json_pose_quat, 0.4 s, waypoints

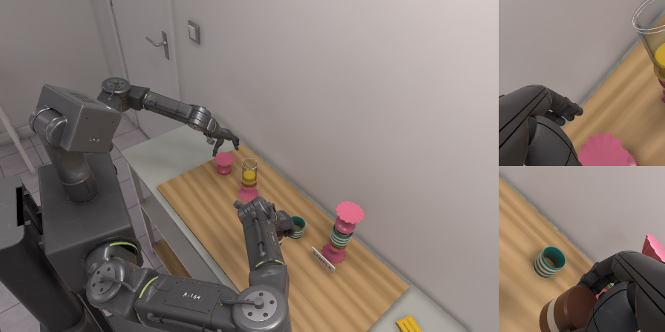R 497 -138 188, 1 0 -100, 98 21 1, 41, tips 13 12 104, 18 65 105, 3 65 105, -10 58 102, -23 60 92. L 533 302 139, 0 0 -100, -100 -5 0, 81, tips 12 10 103, 18 -86 105, 3 -89 106, -11 -90 102, -23 -87 86. Base. Camera 134 -605 1016, 35 63 -69, 89 -45 4
{"right": {"position": [0.497, -0.138, 0.188], "rotation": [0.005, 0.630, 0.777, 0.001], "gripper": 0.041, "thumb": [0.013, 0.012, 0.104], "index": [0.018, 0.065, 0.105], "middle": [0.003, 0.065, 0.105], "ring": [-0.010, 0.058, 0.102], "little": [-0.023, 0.060, 0.092]}, "left": {"position": [0.533, 0.302, 0.139], "rotation": [0.001, -0.724, 0.690, 0.002], "gripper": 0.081, "thumb": [0.012, 0.010, 0.103], "index": [0.018, -0.086, 0.105], "middle": [0.003, -0.089, 0.106], "ring": [-0.011, -0.090, 0.102], "little": [-0.023, -0.087, 0.086]}, "base": [0.000, 0.000, 0.000]}

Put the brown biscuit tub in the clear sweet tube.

{"right": {"position": [0.495, 0.044, 0.234], "rotation": [0.002, 0.563, 0.826, -0.002], "gripper": 0.026, "thumb": [0.014, 0.023, 0.103], "index": [0.018, 0.057, 0.104], "middle": [0.003, 0.060, 0.104]}, "left": {"position": [0.529, 0.317, 0.109], "rotation": [-0.001, -0.786, 0.618, 0.000], "index": [0.018, -0.089, 0.104], "middle": [0.003, -0.090, 0.106], "little": [-0.023, -0.088, 0.086]}}
